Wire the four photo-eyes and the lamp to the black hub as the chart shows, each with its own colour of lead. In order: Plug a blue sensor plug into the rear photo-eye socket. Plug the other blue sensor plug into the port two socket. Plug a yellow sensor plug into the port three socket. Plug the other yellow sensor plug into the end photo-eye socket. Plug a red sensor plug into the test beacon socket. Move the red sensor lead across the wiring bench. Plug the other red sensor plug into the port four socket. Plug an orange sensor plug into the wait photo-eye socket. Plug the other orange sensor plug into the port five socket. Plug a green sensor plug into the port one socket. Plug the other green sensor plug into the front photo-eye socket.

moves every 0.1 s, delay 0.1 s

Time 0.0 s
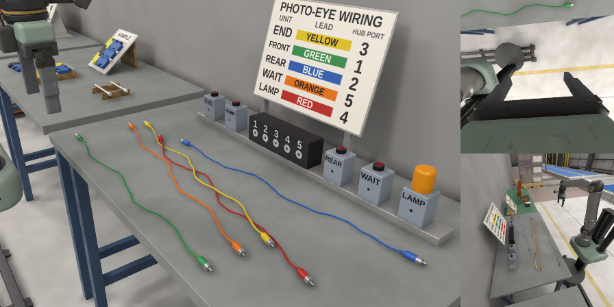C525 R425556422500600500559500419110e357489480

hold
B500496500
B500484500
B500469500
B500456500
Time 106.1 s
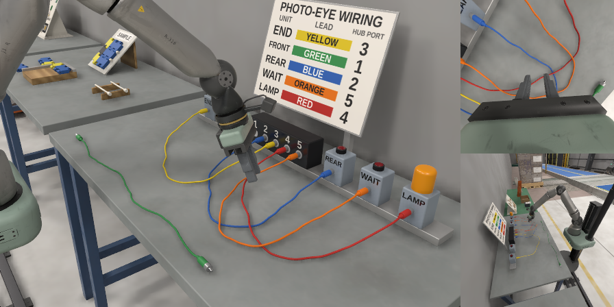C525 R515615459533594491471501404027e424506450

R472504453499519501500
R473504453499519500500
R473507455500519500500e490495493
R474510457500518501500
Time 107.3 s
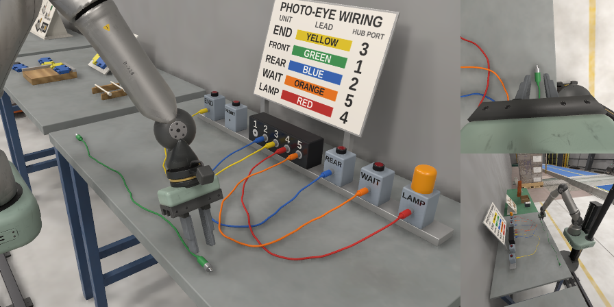C525 R489629418520594473419500441027e421504448

R500501499
R501505499
R502511499500501500500
R502516497
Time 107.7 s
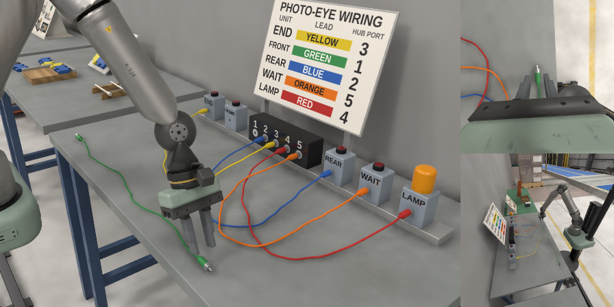C525 R490631418520594473419500441027e422505448

R502518497500501500500
R501516497500502500500
R502511498
R501505499
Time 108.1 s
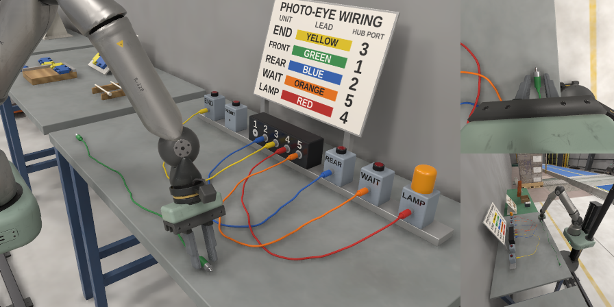C525 R490638417519594472418500443027e428509449

R500501500
hold
R500500500500500500473
hold
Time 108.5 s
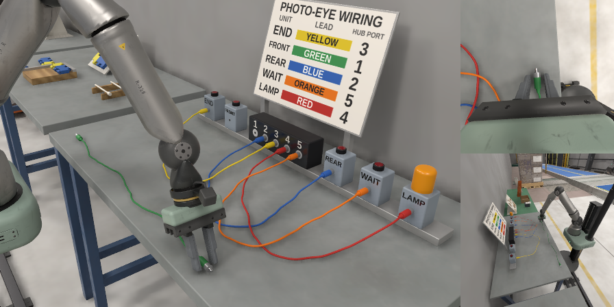C525 R490639417520594472418500443026e429510449

hold
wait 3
R501489500500496500500
R501476501500492500500
R501467505500488500500
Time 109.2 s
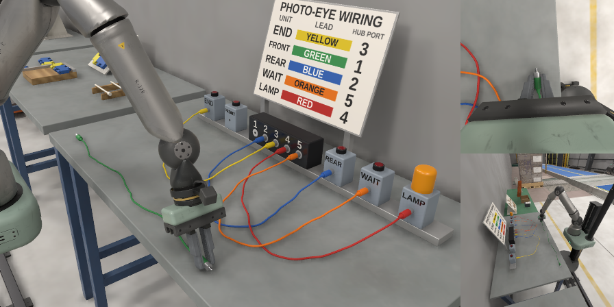C525 R491637417520594473419500441014e427509448

R502464512500484500500
R503469525500483501500
R505479539500482501500e483489500
R508487549500482500500
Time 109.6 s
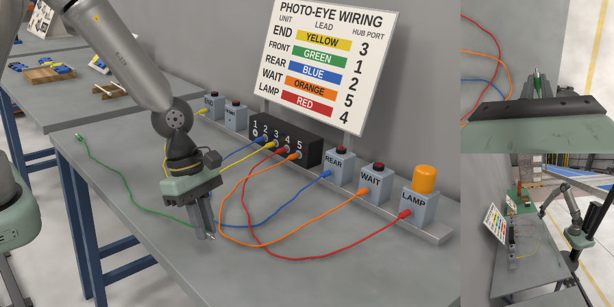C525 R492622423526594478434500425014e416501445

R507491552500483500500
R507494554501484500500
R508495553501485500500
R507497553500485500500
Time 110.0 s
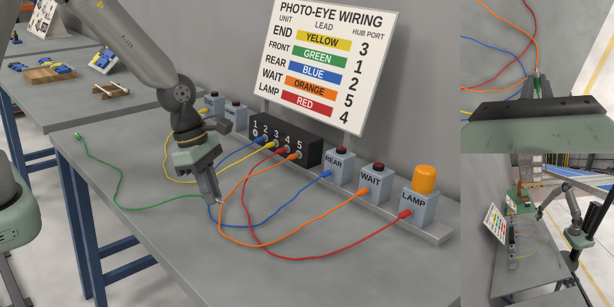C525 R495618446530594485457500410014e413499449

R506498554500485500500
R507499553500485500500
R507500553501485500500
R506501553501486500500e511507509
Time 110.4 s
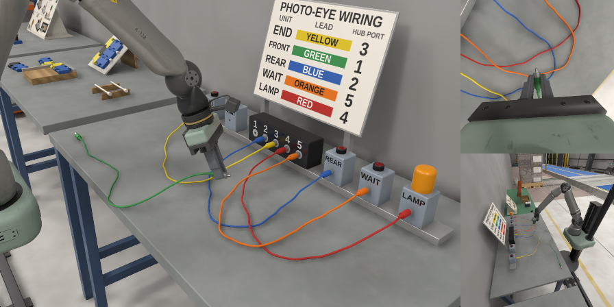C525 R499616469533594492479499402014e415500455

R506500553500486500500e512508509
R507500553500486500500
R507501553501486500500
R507501553501485499500
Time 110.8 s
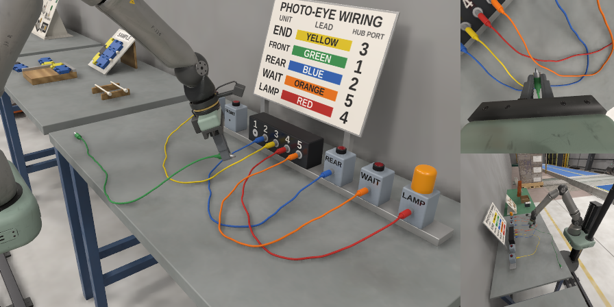C525 R502617493533594500501500400014e421504460

R508502553500485499500
R508503553500485500500
R508503553500485500500
R509504552500484500500
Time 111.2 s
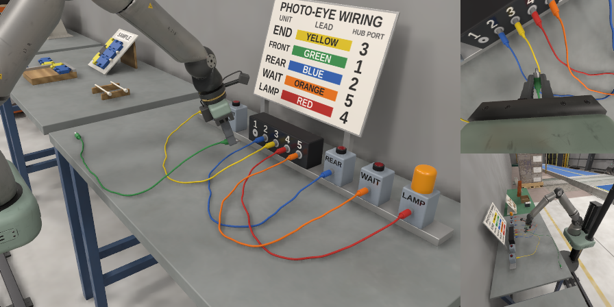C525 R506618517533594508524500403014e429510466

R510507551501484500500
R513513542501484500500
R515516533500485499500e524531508
R514516521501488499500e520526503
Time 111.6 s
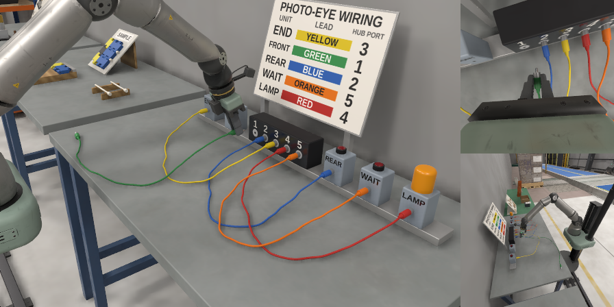C525 R511621539529594516547500412014e438521473

R511513511501492500500e514519501
R506507505500496500500
hold
hold
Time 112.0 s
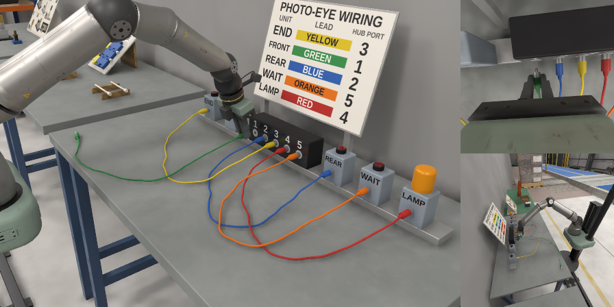C525 R516627545527594520558500419014e445531474

hold
R504500502
R507500504
R508500505
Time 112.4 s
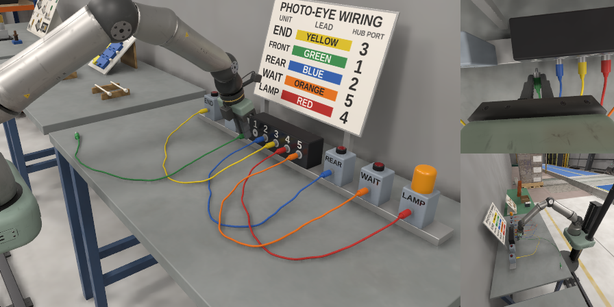C525 R516627546527594520558500419014e445531475

R508500506
R508500506
R508499506
R508500506501500499500
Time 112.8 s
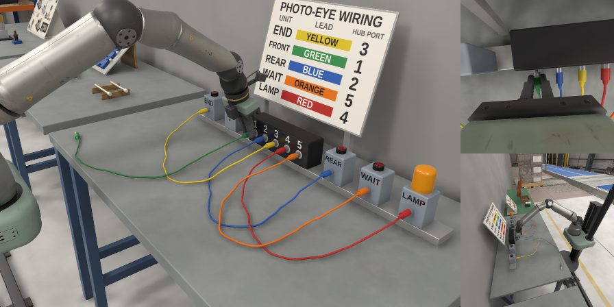C525 R519627548527594519558500419014e447534477

R508500506
hold
hold
R502500501
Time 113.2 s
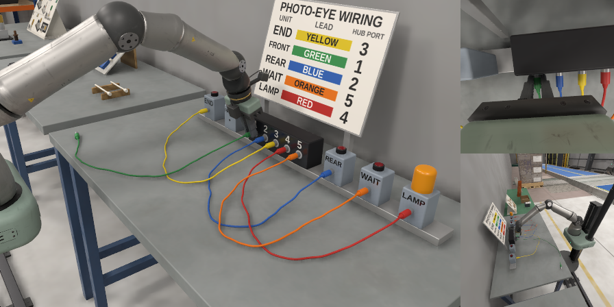C525 R520627549526595519559500419014e447536478

R500500499
R499500499
hold
hold
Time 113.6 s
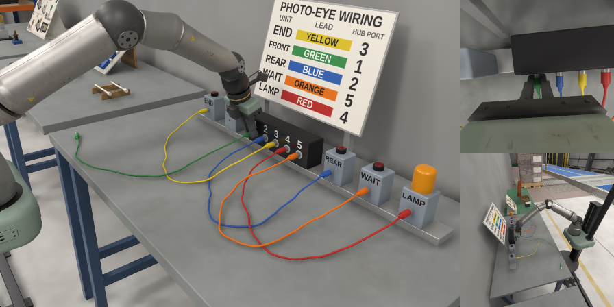C525 R520627549528594520559500419014e447535477

R499500499500500500513
hold
hold
hold
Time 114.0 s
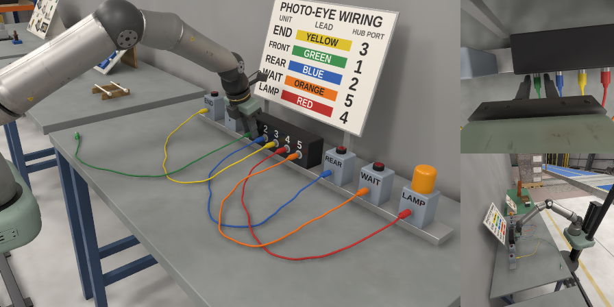C525 R520627548528594520558500419027e447535477

R498496499500498500500
R496488498500494500500
R489481497500489500500
R478478498500486500500
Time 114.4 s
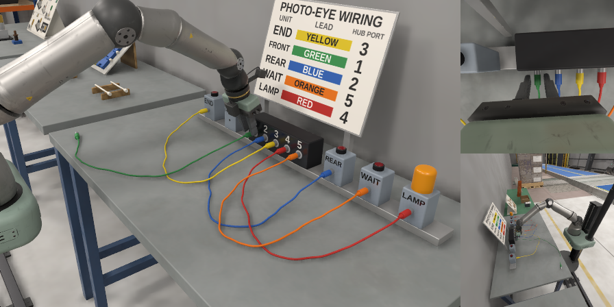C525 R519623548526594522564500423027e446533475

R466479502500484500500
R455486506500484500500
R448493508500485501500
R446496509500486501500e486482491
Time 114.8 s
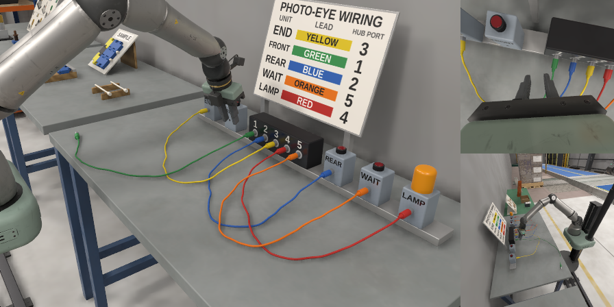C525 R502616549521594528580500440027e441524468

R447497510500487500500e486484494
R447498510500487500500e486484497
R446499510500488501500e486485499
R447499510500488501500e486487501
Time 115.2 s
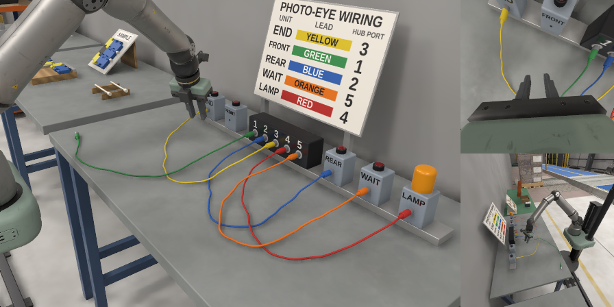C525 R478615554515594531591500458027e434515466

R447500510500488500500e486489502
R446500510500488500500
R446500510499488501500
R447501510499488501500
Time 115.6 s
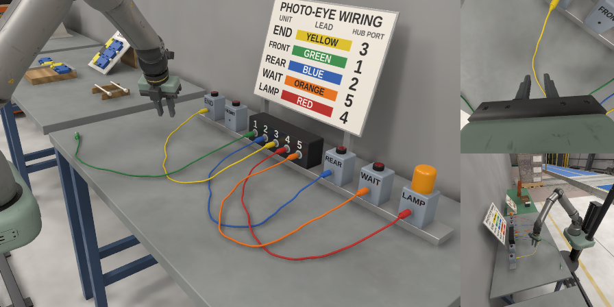C525 R454615559509594533597500475027e427510467

R447501510500488500500
R447502509500488500500
R446502510500488501500
R447503510500489501500
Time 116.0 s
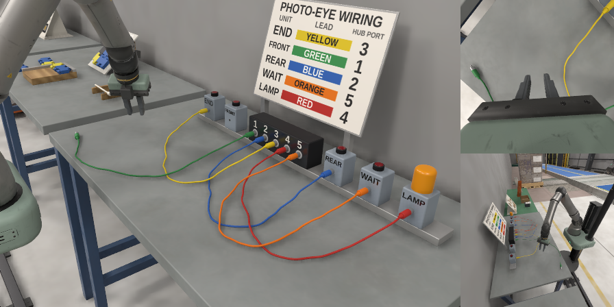C525 R430615564502594534600500494027e421506471

R447503510500488500500
R446504510500487500500e492499516
R447506509500488500500e493501518
R447509509500488501500e492502521
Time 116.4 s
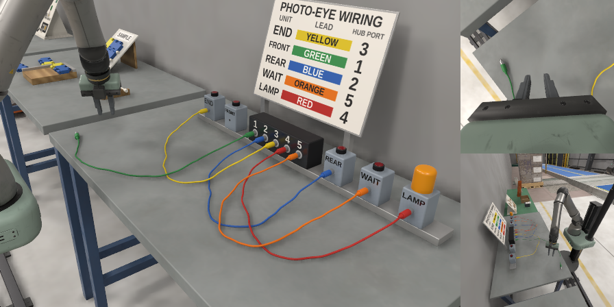C525 R406617569496594534599500512027e416504478

R450514509500487501500e492505525
R459521507500487500500e494508528
R468523505500489500500e496509526
R478520503500493500500e497508521
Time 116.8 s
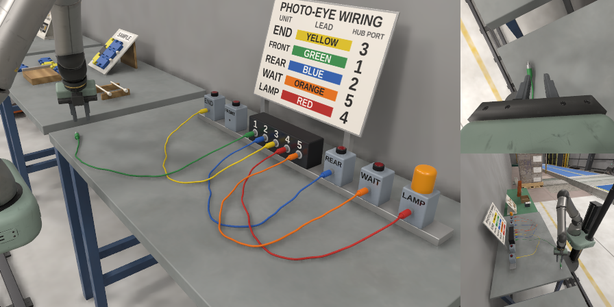C525 R386624572489594532595500531027e413506489

R488513501500496500500e498505512
hold
hold
hold
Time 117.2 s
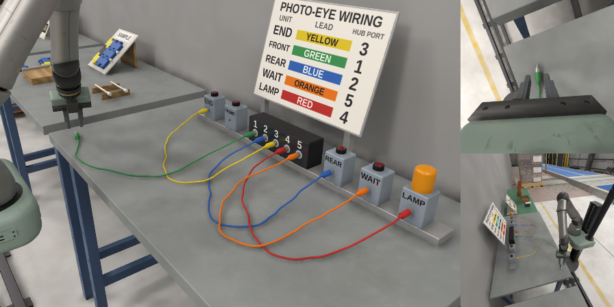C525 R381629573488594532593500536027e412509496

hold
R499506502
R499512503
R499516503
R498518503501501500500
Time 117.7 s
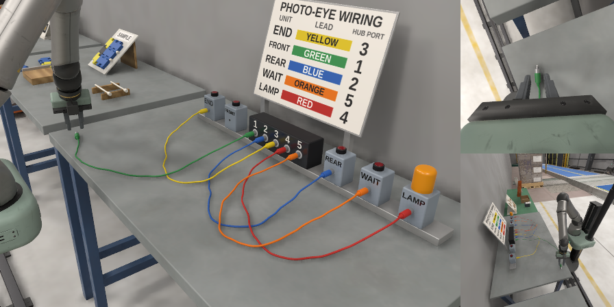C525 R381632574488594532593500536027e411510498

R498516503
R499511502500501500500
R500505501
hold
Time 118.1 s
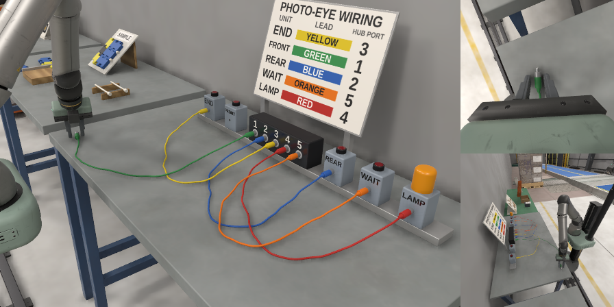C525 R380638575488594532594500535027e408512504

hold
R501500500500500500473
hold
hold
